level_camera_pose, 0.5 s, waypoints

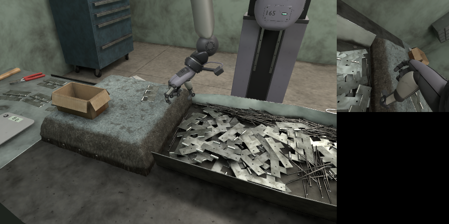R 36 386 653, 0 100 0, -93 0 -36, 38, tips 12 4 96, 13 74 96, 5 37 62, -8 34 55. Camera 518, 0 55 84, 100 0 0
R509597413500600500407500464038t500500500i500500500m500500500r500500500

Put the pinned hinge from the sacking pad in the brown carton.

R483591443500600500401500514038t500501499
